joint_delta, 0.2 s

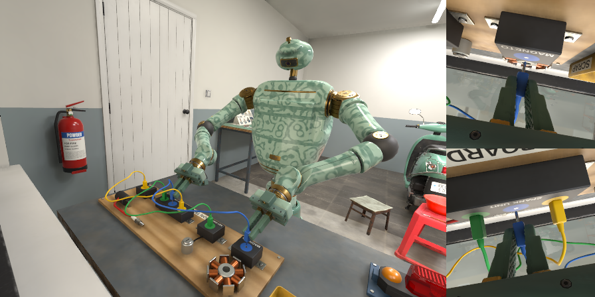R joints 57 26 -74 79 12 -51 85, 672 -128 83, 86 12 -50, -14 99 0, 12. L joints 72 35 -96 82 13 -47 102, 670 185 86, 86 -12 -50, 14 99 0, 12. Torso joints 332. Base. Camera 1088 405 423, -76 -60 -24, -63 77 7

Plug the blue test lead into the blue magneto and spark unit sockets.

R497499500497495503501488 L495497501493493505502488 B500500500
